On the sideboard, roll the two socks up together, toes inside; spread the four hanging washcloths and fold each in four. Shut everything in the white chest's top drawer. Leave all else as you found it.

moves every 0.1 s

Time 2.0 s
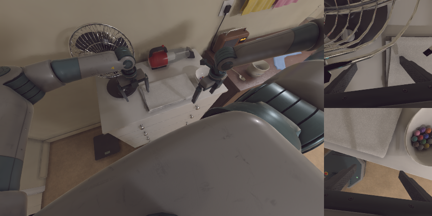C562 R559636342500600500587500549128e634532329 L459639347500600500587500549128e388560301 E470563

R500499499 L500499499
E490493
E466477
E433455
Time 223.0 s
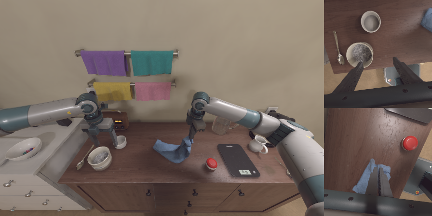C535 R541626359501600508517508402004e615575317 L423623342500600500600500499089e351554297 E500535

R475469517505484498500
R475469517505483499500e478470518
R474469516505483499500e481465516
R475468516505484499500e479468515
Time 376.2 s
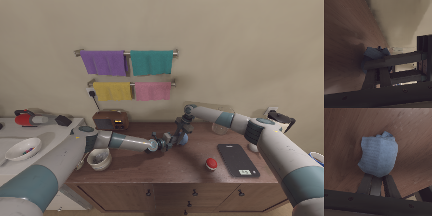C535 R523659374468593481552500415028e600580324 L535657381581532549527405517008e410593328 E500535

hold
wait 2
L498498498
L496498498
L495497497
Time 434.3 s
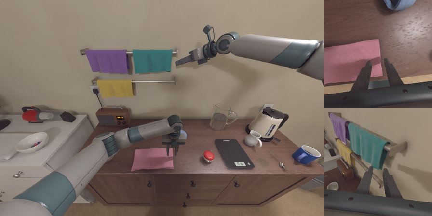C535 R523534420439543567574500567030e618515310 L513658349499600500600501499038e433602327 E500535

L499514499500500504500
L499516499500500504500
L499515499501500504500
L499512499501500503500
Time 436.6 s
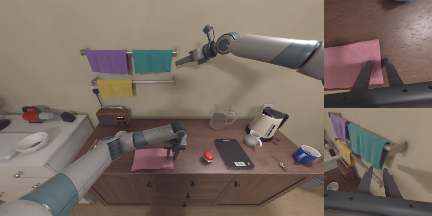C535 R523534420439543567574500567030e618515310 L513668349491600500600509499038e437606325 E500535

L499501499500500500497
hold
L499501499500500500497
hold
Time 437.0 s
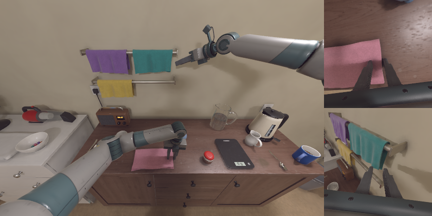C535 R523534420439543567574500567030e618515310 L513668349491600500600509499032e438606325 E500535

L500501499500500499497
hold
L500502499500500499497
hold
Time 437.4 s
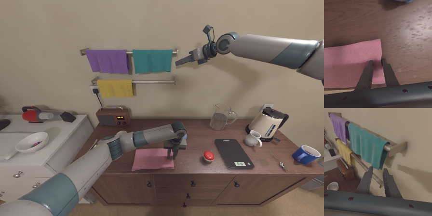C535 R523534420439543567574500567030e618515310 L513668349491600500600509499027e438606325 E500535

L500501499500500499497
hold
L500502499500501499497
hold
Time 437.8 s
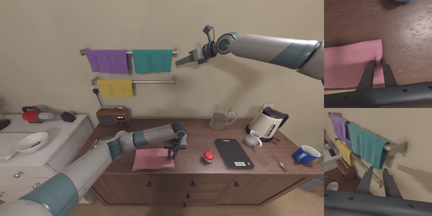C535 R523534420439543567574500567030e618515310 L513668349491600500600509499022e438606325 E500535

L500501498500500499497
hold
L500502498500500500497
hold
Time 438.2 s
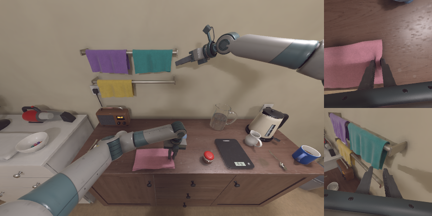C535 R523534420439543567574500567030e618515310 L513668349491600500600509499019e438606325 E500535

hold
L499501498500500499495
hold
L499502499500500499495
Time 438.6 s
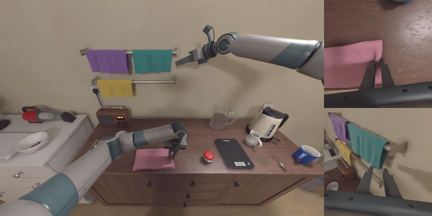C535 R523534420439543567574500567030e618515310 L513668349491600500600509499013e437606325 E500535

hold
L499502499500500500496
hold
L499502498500500500497
L499502498500500500504
hold
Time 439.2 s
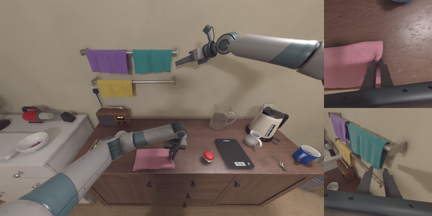C535 R523534420439543567574500567030e618515310 L513668349491600500600509499011e438606325 E500535

hold
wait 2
L496497499500500499500
L493494498499500498500
L490489498499500497500
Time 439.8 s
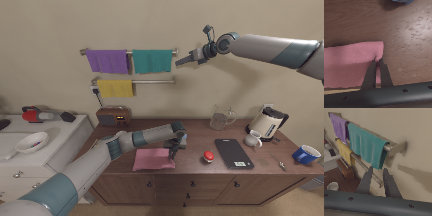C535 R523534420439543567574500567030e618515310 L513667349492600501600508499011e436606325 E500535

L488484498499500497500
L486482498500500496500
R499499498 L484482499500500496500
L484483499500500496500e475488504
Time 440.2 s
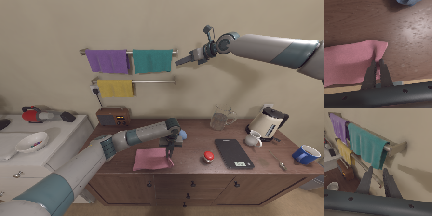C535 R523534420439543567574500567030e618515309 L508662349497600500600503499011e429605325 E500535

L483483499500500496500e474482506
L483483499499500496500e474483505
L483484498499500495500
L482485498499500494500
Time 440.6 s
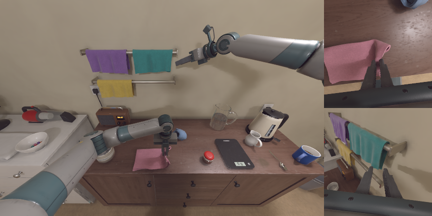C535 R523534420439543567574500567030e618515309 L502656349502600500600498499011e419599327 E500535

L482487498500500493500
L481489498500500492500
L480491498500500491500
L480492498500500491500
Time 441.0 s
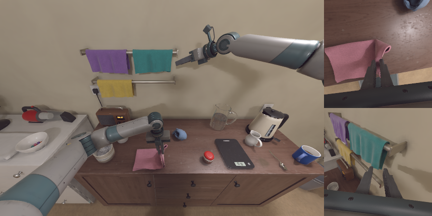C535 R523534420439543567574500568030e618515309 L496652349512599500599488499011e408600324 E500535

L479492498500500491500
L480492499500500491500
L479493499500500491500
L480497498500501490500
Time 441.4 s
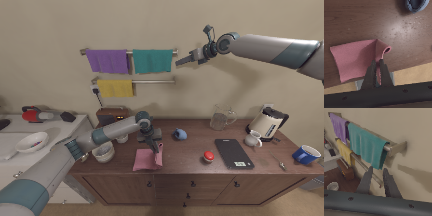C535 R523534420439543567574500568030e618515310 L488649348523597499597477499011e395601319 E500535

L479501499500500490500e469510477
L479503499500500490500e471512475
L479504498500500490500
L480504498500500490500
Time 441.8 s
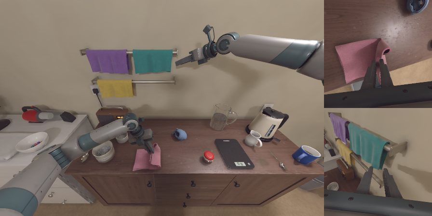C535 R523534420439543567574500568030e619515310 L481650348535594499594465499011e384604310 E500535

L481504498500500490500
L484502499500500492500
L488502499500500494500
hold
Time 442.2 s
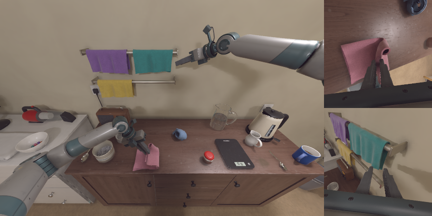C535 R523534420439543567574500568030e619516310 L475651348545590499590455499011e376606303 E500535

L497500499
hold
hold
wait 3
L501500499
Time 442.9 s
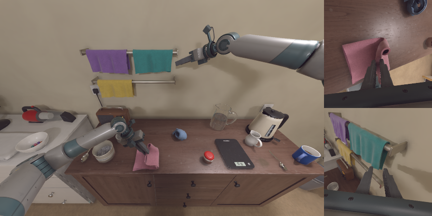C535 R523534420439543567574500567030e619515310 L474652348545589499589455499011e375606302 E500535

hold
L501500498
hold
hold
